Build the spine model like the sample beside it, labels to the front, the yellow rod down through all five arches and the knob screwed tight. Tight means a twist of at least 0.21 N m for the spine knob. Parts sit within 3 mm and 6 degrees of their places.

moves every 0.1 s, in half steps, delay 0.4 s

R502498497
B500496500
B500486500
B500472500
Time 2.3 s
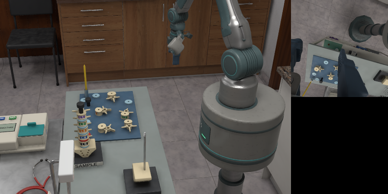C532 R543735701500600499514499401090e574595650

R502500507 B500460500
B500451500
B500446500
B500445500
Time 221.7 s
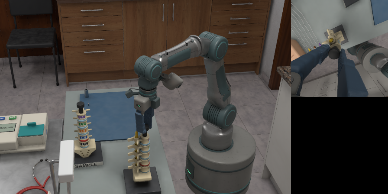C532 R508730558500600502561498579030e574674625

R501498488496600505500
R500498490498600503500
R497498490498598503500
R496498492498598503500
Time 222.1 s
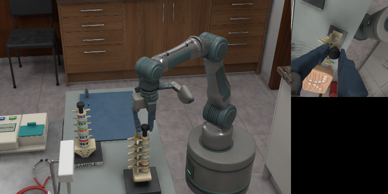C532 R509731555501600502599498516030e573674623

R494498495499600504500
R492498497500600503500
R491498498500600503500
R492498501500600503500
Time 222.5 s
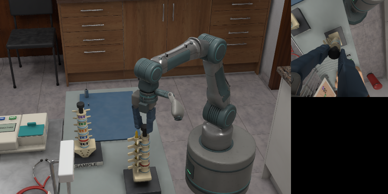C532 R509731552502600501583499444030e572675622

R492498504500600503500
R492498504499598502500
R495498506500582500500
R498498506500562500500
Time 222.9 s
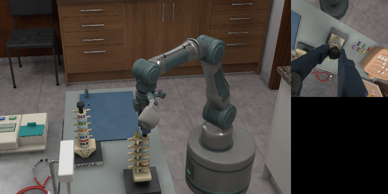C532 R506731551501600500522500403030e570676620

R502498504502536501500
R502498504502514501500
hold
hold
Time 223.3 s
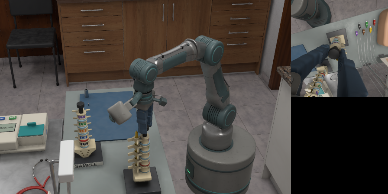C532 R504731551501600500456500410030e569676620

R503498502500502500513
hold
R502498501
hold
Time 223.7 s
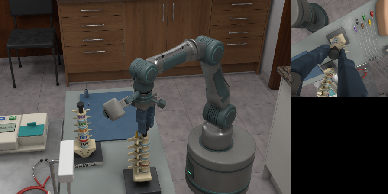C532 R504731551500600500443500418030e569676620

R502498501
R498498499
R498488499
R500470500
